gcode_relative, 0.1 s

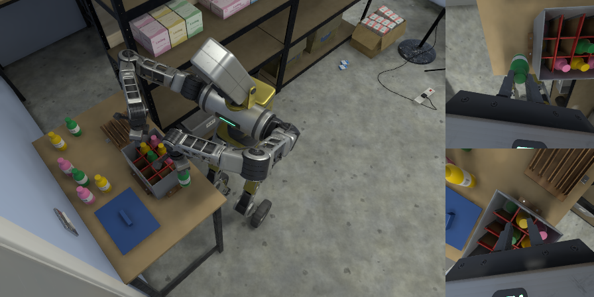R 331 -318 170, 11 -18 -98, -84 -54 1, 30. L 351 -51 222, 0 0 -100, -48 -88 0, 25. Base. Camera 714 424 1295, -42 -32 -85, -58 82 -2

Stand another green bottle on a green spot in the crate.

T1 G91 G1 X15.4 Y-3.6 Z3.0 A0.0 B0.0 C3.7 S29.9
T2 G91 G1 X-3.2 Y-6.0 Z12.6 A0.0 B0.0 C0.0 S20.2
